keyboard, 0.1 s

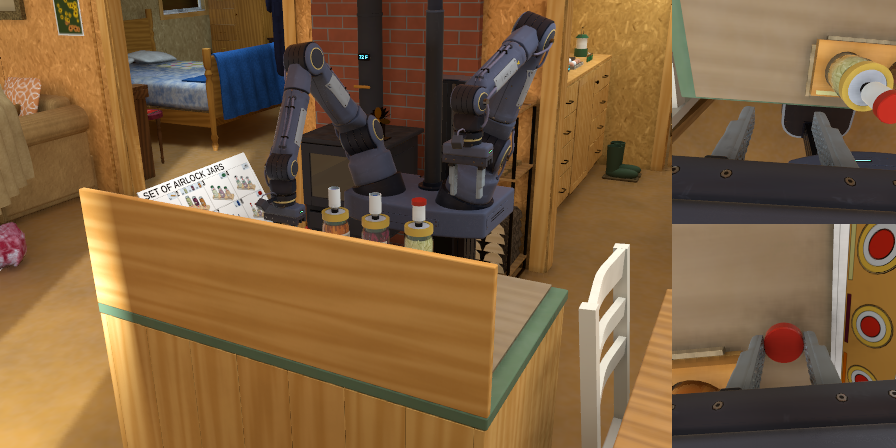R -161 728 1795, 0 100 0, -85 0 52, 37. L 300 533 1623, 0 100 0, -85 0 52, 55. Base. Camera 783, -1 35 94, 100 3 0

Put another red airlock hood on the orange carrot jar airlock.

R> d4 r23 x10
